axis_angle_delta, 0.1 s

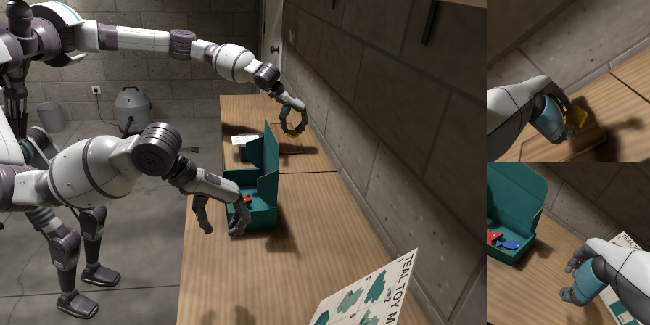R 909 -393 1029, 1 -1 -100, 94 34 1, 35, tips 22 30 153, 30 86 154, 5 85 154. L 983 348 956, 0 0 -100, -94 -35 0, 33, tips 21 -31 153, 30 -88 155, 6 -81 154. Base. Camera 1114 -966 1568, -22 83 -51, 97 26 1

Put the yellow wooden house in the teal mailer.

right position: 0.0 0.0 0.0; gripper: 3.5; thumb: 0.0 0.0 0.0; index: 0.0 0.0 0.0; middle: 0.0 -0.1 0.0
left position: -0.5 -0.7 0.7; rotation: 0.53 -0.40 -0.75 0.3; gripper: 1.8; thumb: 0.1 -0.9 -0.2; index: 0.0 1.0 -0.2; middle: 0.0 0.0 0.0
base: 0.0 0.0 0.0
